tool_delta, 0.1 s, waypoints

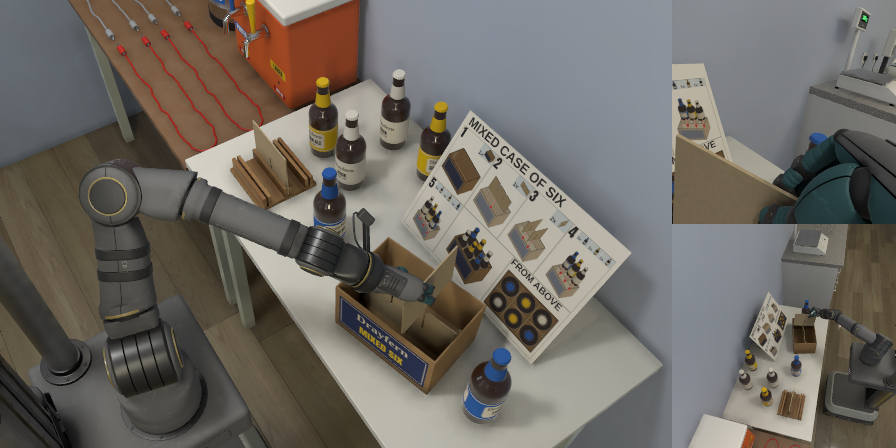R 149 963 599, 44 80 41, 77 -10 -63, 0, tips 13 33 104, 17 46 105, 4 45 105. Base. Camera 1204, 0 80 61, 100 0 0

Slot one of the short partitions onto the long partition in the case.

R492499513501494499500t500503499i500497499m499499500
